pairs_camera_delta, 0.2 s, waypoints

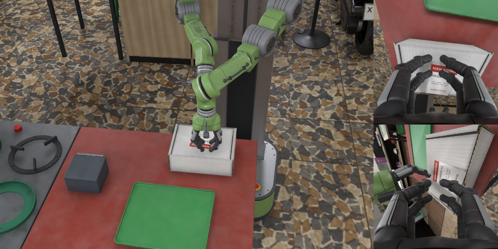R 65 -33 1549, -2 99 -14, 6 14 99, 16, tips 18 -16 146, 18 16 147, -18 15 146, -18 -16 147. L 70 71 1492, 4 74 68, -100 -2 8, 14, tips 18 15 147, 18 -15 147, -18 -14 146, -18 15 146. Base. Camera 1179, -4 -74 -68

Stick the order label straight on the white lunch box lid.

R: position x=-10 y=-3 z=+4 rotation rx=+0.3 ry=+0.0 rz=-0.2 grip=-1 thumb thumb_x=+0 thumb_y=+1 thumb_z=+0 index index_x=+0 index_y=+0 index_z=+0 middle middle_x=+0 middle_y=+0 middle_z=+1 ring ring_x=+0 ring_y=+0 ring_z=+0 | L: position x=+0 y=+1 z=+0 grip=-1 thumb thumb_x=+1 thumb_y=+0 thumb_z=-1 index index_x=+0 index_y=+0 index_z=+0 middle middle_x=+0 middle_y=-2 middle_z=+1 ring ring_x=+0 ring_y=-1 ring_z=+0 | base forward=+0 left=+0 turn_left=+0.0
